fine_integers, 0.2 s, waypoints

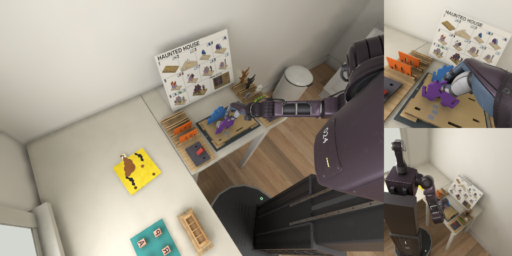R 302 -314 129, 35 23 -91, 68 -73 8, 0, tips 12 32 104, 20 43 106, 5 43 105, -9 36 47, -18 35 43. Base. Camera 353 242 921, 10 -50 -86, -97 -25 3
30153,-31356,12892,-27742,-11268,-6351,0,1198,3196,10404,1994,4279,10563,536,4342,10464,-874,3583,4666,-1849,3502,4252,0,0,0

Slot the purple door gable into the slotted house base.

30033,-31480,12094,-27741,-11265,-6344,0,1860,6816,8121,1364,2234,9457,326,2551,9267,-843,3558,4684,-1820,3499,4243,-1,-3,1
